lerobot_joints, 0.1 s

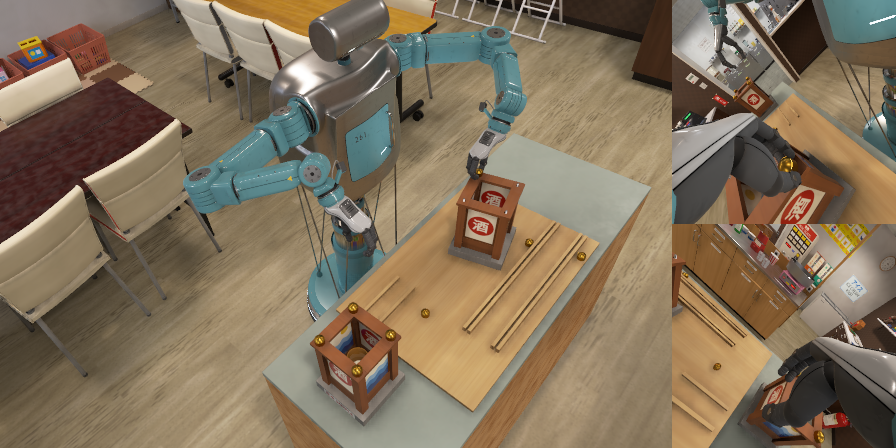R joints 110 89 -91 131 75 -74 44, 400 -361 1156, 0 0 -100, 100 0 0, 46, tips 15 16 124, 21 77 125, 4 77 125. L joints 93 50 -94 105 113 -57 -45, 429 141 1054, 0 1 -100, 2 100 1, 20, tips 15 -28 124, 23 -61 126, 6 -64 125. Torso joints 382. Base. Camera 986 -939 2101, -52 45 -73, 73 68 -10
{"right_j1.pos": 110.5, "right_j2.pos": 89.2, "right_j3.pos": -90.7, "right_j4.pos": 131.4, "right_j5.pos": 75.2, "right_j6.pos": -74.2, "right_j7.pos": 44.2, "right_grip.pos": 48, "right_thumb_x.pos": 14.9, "right_thumb_y.pos": 16.1, "right_thumb_z.pos": 124.3, "right_index_x.pos": 20.9, "right_index_y.pos": 77.0, "right_index_z.pos": 125.5, "right_middle_x.pos": 4.4, "right_middle_y.pos": 77.4, "right_middle_z.pos": 125.4, "left_j1.pos": 92.6, "left_j2.pos": 50.0, "left_j3.pos": -93.8, "left_j4.pos": 104.5, "left_j5.pos": 112.8, "left_j6.pos": -57.1, "left_j7.pos": -45.0, "left_grip.pos": 21, "left_thumb_x.pos": 14.6, "left_thumb_y.pos": -27.7, "left_thumb_z.pos": 124.4, "left_index_x.pos": 22.8, "left_index_y.pos": -61.2, "left_index_z.pos": 125.8, "left_middle_x.pos": 6.0, "left_middle_y.pos": -63.8, "left_middle_z.pos": 124.6, "t1.pos": 381.6, "forward.pos": 0.0, "left.pos": 0.0, "turn_left.pos": 0.0}

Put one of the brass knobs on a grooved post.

{"right_j1.pos": 110.4, "right_j2.pos": 89.3, "right_j3.pos": -90.7, "right_j4.pos": 131.3, "right_j5.pos": 75.2, "right_j6.pos": -74.1, "right_j7.pos": 44.2, "right_grip.pos": 48, "right_thumb_x.pos": 15.0, "right_thumb_y.pos": 15.7, "right_thumb_z.pos": 124.4, "right_index_x.pos": 20.9, "right_index_y.pos": 77.3, "right_index_z.pos": 125.5, "right_middle_x.pos": 4.4, "right_middle_y.pos": 76.9, "right_middle_z.pos": 125.3, "left_j1.pos": 89.8, "left_j2.pos": 41.0, "left_j3.pos": -89.3, "left_j4.pos": 91.0, "left_j5.pos": 121.7, "left_j6.pos": -75.9, "left_j7.pos": -74.3, "left_grip.pos": 17, "left_thumb_x.pos": 13.8, "left_thumb_y.pos": -29.8, "left_thumb_z.pos": 123.8, "left_index_x.pos": 23.4, "left_index_y.pos": -60.2, "left_index_z.pos": 125.3, "left_middle_x.pos": 6.0, "left_middle_y.pos": -63.1, "left_middle_z.pos": 124.7, "t1.pos": 381.4, "forward.pos": 0.0, "left.pos": -0.1, "turn_left.pos": 0.0}
